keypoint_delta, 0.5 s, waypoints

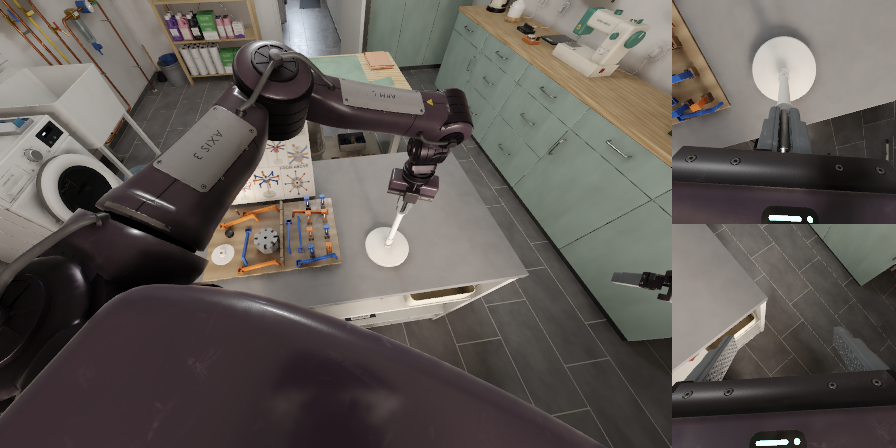R 570 386 109, 40 83 39, 86 -20 -47, 110. L 186 508 379, -1 100 0, 96 0 -27, 10. Base. Head 22 57. Camera 1610, 0 84 54, 100 0 0

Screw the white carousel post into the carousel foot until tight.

R500500501501501500501501500 L500493501490501503508501498 B500500500 E501500
